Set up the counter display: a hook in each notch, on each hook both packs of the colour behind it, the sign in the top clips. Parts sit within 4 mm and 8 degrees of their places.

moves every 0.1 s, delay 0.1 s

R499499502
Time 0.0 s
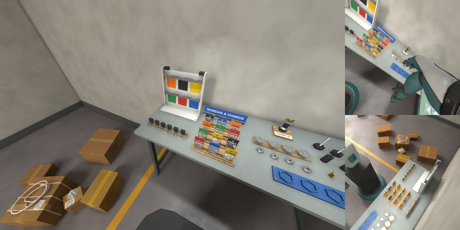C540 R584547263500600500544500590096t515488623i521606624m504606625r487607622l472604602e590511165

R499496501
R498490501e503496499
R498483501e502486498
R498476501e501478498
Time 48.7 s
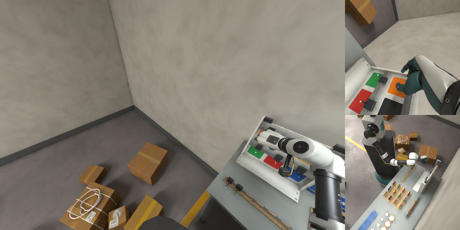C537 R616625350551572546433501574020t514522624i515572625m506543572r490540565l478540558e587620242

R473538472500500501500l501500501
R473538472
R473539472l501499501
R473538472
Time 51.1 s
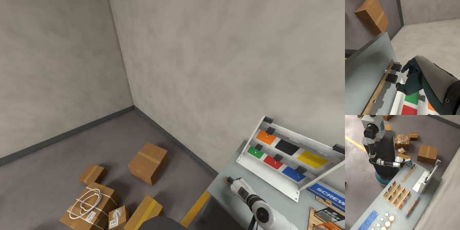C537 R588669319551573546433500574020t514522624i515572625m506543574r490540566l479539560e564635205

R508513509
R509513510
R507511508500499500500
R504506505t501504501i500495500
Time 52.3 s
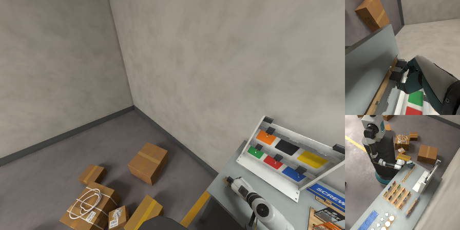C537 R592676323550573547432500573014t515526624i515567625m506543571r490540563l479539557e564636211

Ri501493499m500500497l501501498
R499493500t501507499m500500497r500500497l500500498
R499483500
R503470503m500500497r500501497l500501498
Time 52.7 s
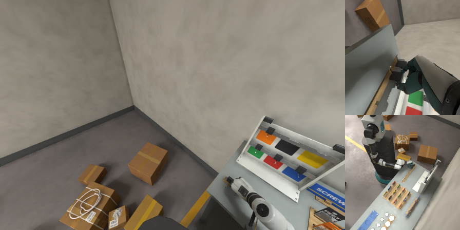C537 R592676323550573546432500573014t515526624i515567625m507543567r490540560l479540554e564636211

R510460506
R520455510
R529456514m500501499r499501499l500501499
R535458518
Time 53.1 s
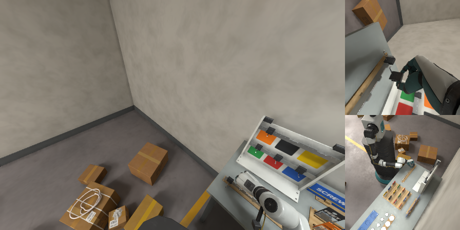C537 R598659326550573547432500573014t515526624i515567625m507543565r490541558l479541552e576632214

R538459519
R538460519
R537459518
R536458518
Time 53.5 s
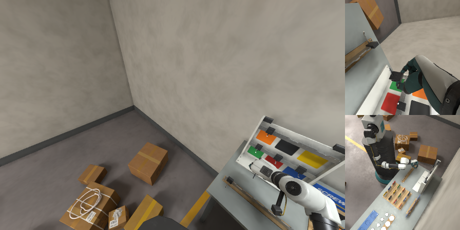C537 R612645332550573546432500573014t515526624i515567625m507544564r490542557l478541552e586626222

R537459517
R537459518
R537459518
R536459517
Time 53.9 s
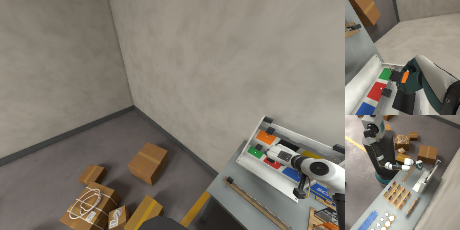C537 R628629340550573546432500573014t515526624i515567625m507544564r490542557l478541552e596616234

R536459517
R533461516
R528466514t501508498i501492498r500501499
R522473510t501507498m500501499
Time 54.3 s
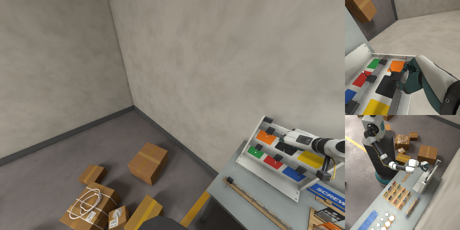C537 R644611348550573547432500573014t515526624i515567625m507544564r490542557l478541552e603601249

R515480507i501493498
R508488504t501507499
R503493502
hold
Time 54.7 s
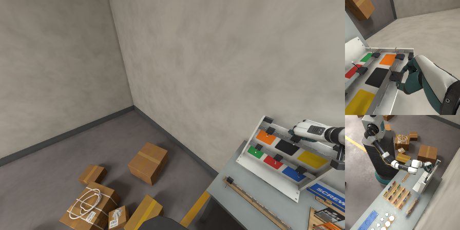C537 R651605351550573547432500573015t515526624i515567625m507545563r490542557l478541552e605595253

hold
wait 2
R498498499
R497498498
hold
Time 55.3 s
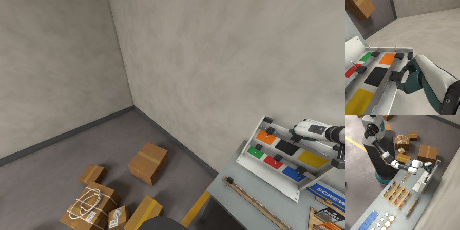C537 R651604351550573547432500573015t515526624i515567625m507545563r490542557l478541552e605595253

hold
hold
R499502500
R500507500501500499500
R499511500
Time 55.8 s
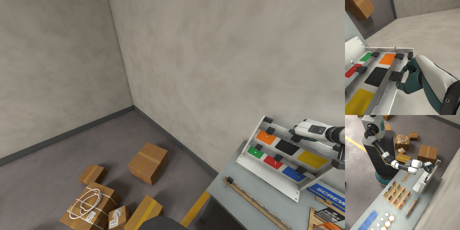C537 R651605351550573547432500573015t515526624i515567625m507545563r490542557l478541552e605596252

R499511500
R498509500
R498507499
hold
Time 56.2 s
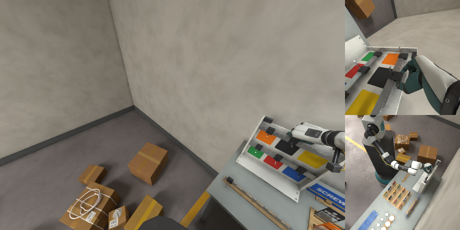C537 R651610351551572547432500573015t515526624i515567625m507545563r490542557l478541552e604598251

hold
Rt501509498i501491498
Rt501511497i501489497
Rt502513497i502488497
Rt501506499i501494499
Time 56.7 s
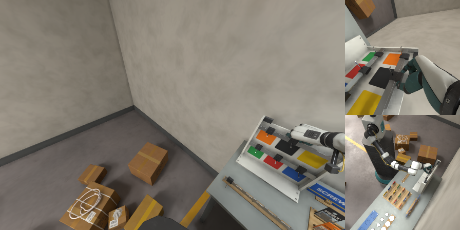C537 R651611351551572547432500573014t514527624i515567625m507545563r490542557l478541552e604598251

Rt500499500i501500500
R498498499t500497500i500502500
Rt500496500i500504500
Ri500503500
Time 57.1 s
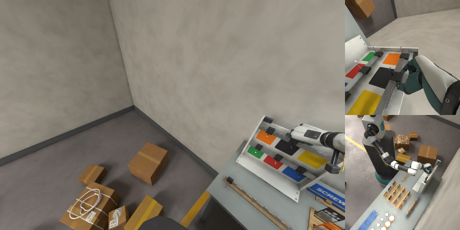C537 R651611351551572547432500573018t514524624i515569625m507545563r490542557l478541552e604598251

hold
hold
R493491495i501501500
R488485491i501502500
R483485487i500501500m500499502r500499502l500499501
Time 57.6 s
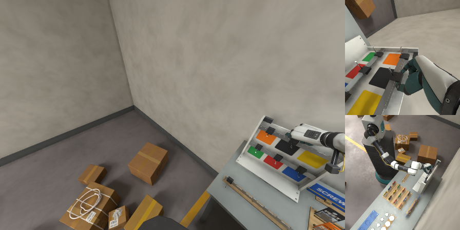C537 R650610350550572547432500573021t514522624i515570625m507545563r490542557l478541552e604598250

R480493484m500499506
R475509481t501500500r500498506l500498505
R469525479499500501500m500500506r500499505l500500504
R464535479m500500505l500499503
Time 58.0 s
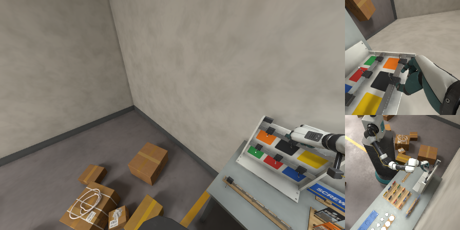C537 R641610343551572547432500573021t515522624i515572625m507544568r490540561l478540555e603606240

R461536481m500500505r500500502l501500502
R459537484m500500502r500500502
R458537488m500500502r500500502l501500502
R457537491r500500502l500500502
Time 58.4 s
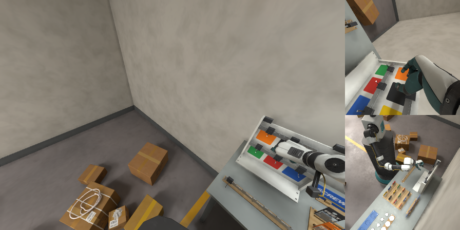C537 R628624336550573546432500574021t515522624i515572625m507544573r490540564l479540557e598615230

R457537493
R457537493r500500501
R457538493
R457538493
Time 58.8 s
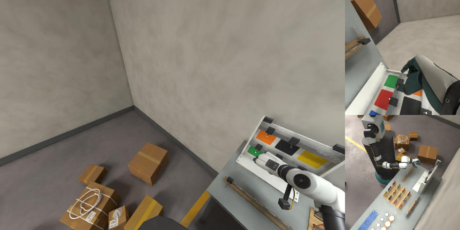C537 R611640333550573547432500574021t515522624i515572625m507544574r490540566l478539559e587625223

R458537494
R457537494
R458535494
R462532494
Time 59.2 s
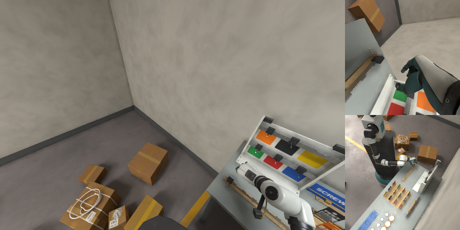C537 R591658330550573546432500574021t515522624i515572625m507544574r490540566l478540559e566635217

R469526496
R478519497
R485512498
R492507499
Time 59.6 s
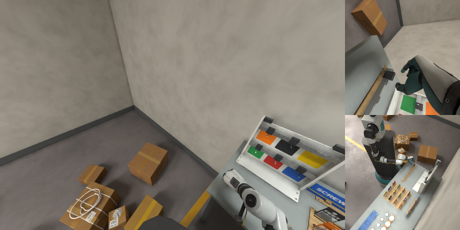C537 R581667329550573547432500574021t515522624i515572625m507544574r490540566l478540559e556638215

hold
hold
hold
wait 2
R500499501
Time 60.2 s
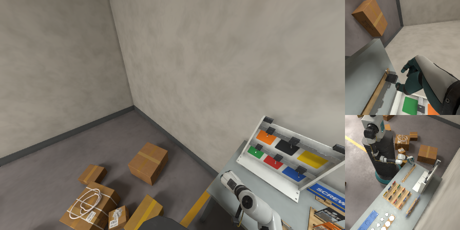C537 R579669328550573547432500573021t515522624i515572625m507544574r490540566l478540559e554638215

hold
hold
hold
R502504503
R506509506
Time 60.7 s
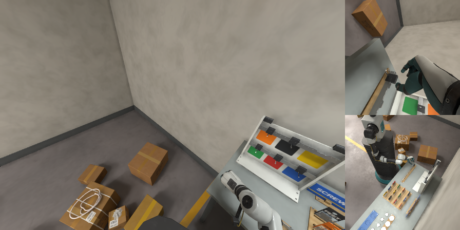C537 R579669328550573547432500573021t515522624i515572625m507544574r490540566l478540559e554638215

R508513509
R509513509
R506510507
R504506505t500505500i500496500
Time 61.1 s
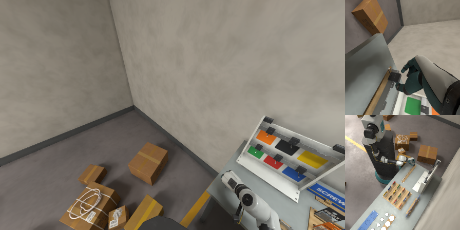C537 R583675332550573546432500573021t515522624i515572625m507544574r490540566l478540559e556638219

hold
R499499500499500500500
Rt501503500i500496500
Rt501504499i501496499m500500499
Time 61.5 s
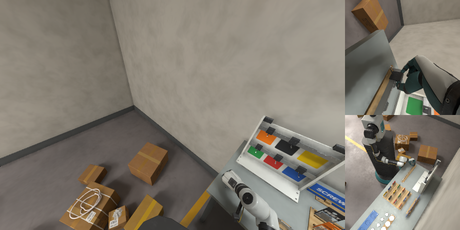C537 R584676333550573546432500573016t514526624i515569625m507544574r490540566l478540559e556638219

Rt501507498i501493498m500500497r500500497l501500498
hold
R499499500t501507499i501493499m500500497r500500497l501500497
Ri501493499m500500497r500500497
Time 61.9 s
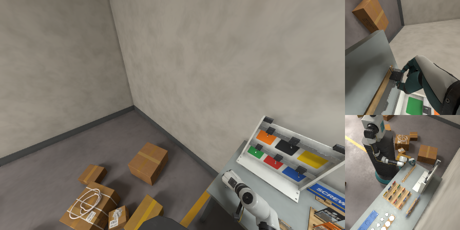C537 R584676332550573546432500573014t515527624i515568625m507544572r490540564l479540558e556638219

Rm500500497l500500498
R499494500m500500497r500500497l500500498
R499486500
R503474500m500500497r500501497l500501498
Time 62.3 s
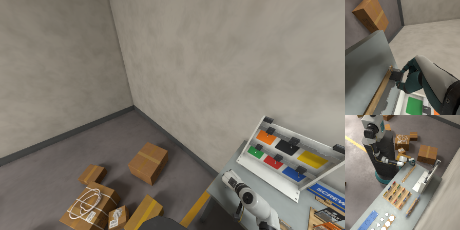C537 R584675332550573546432500573014t515527624i515568625m507544568r490540560l479540555e556638219

R508464501
R519460501m500500497l500501498
R532463500
R541466500m500501498r500501499l500501499
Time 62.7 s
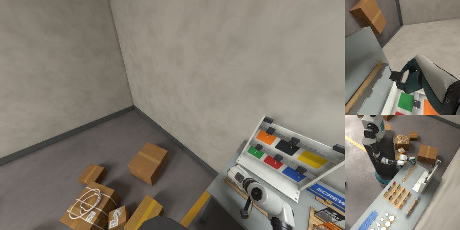C537 R591659332550573546432500573014t515527624i515568625m507544564r490541558l478541552e567635220

R544466501
R543467501
R542467500
R542467500
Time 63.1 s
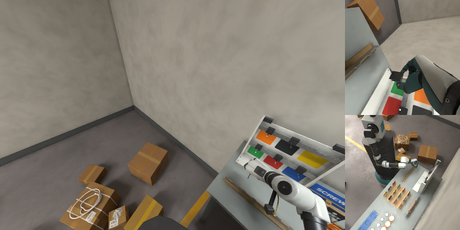C537 R609646332550574546432500573014t515527624i515568625m507545563r490542557l478542552e584627222

R543466500
R543467500
R544467500
R543467500
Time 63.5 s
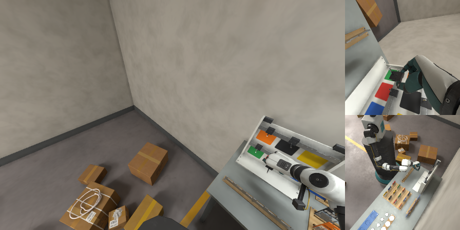C537 R628633332550574546432500573014t515527624i515568625m507545563r490542557l478542552e597617225

R543466499
R542466499
R543466500
R542467500
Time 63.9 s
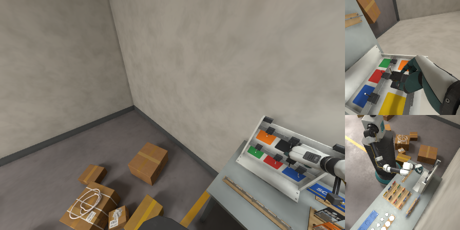C537 R646620332550574546432500573014t515527624i515568625m507545563r490542557l478542552e605607231

R541467499
R537469499
R532473500
R524479500
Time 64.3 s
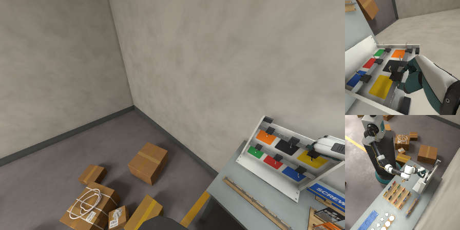C537 R661609332550574546432500573014t515527624i515568625m507545563r490542557l478542552e610598236

R516485499
R509490499
hold
hold
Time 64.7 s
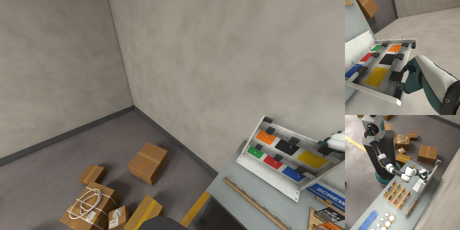C537 R668604332550574546432500573014t515527624i515568625m507545563r490542557l478542552e612591241

hold
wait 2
R497498499
hold
hold
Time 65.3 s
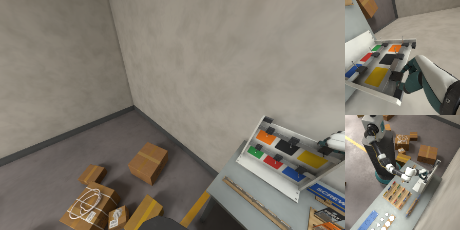C537 R667604332550573546432500573014t515527624i515568625m507545563r490542557l478542552e612591241

hold
R500502500
R500507500
R500510500
R499511500
